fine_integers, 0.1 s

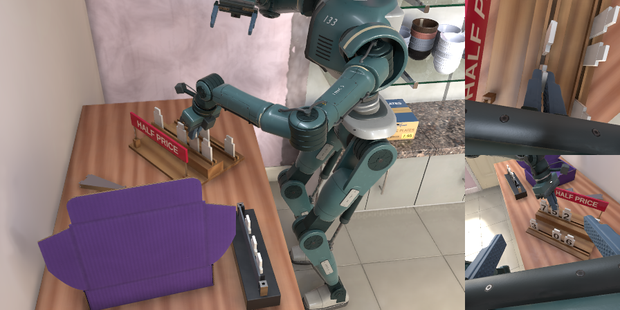R 377 -118 327, 32 85 -43, 95 -29 14, 110. L 528 139 110, 24 -32 -92, -81 -58 0, 5. Base. Camera 578 1291 925, -11 -78 -61, -99 14 0
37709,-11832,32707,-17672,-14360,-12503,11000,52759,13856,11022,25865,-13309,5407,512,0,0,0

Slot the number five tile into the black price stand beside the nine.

37695,-11841,32714,-17671,-14360,-12505,11000,52702,14168,14321,25865,-13303,5415,7,-7,2,0
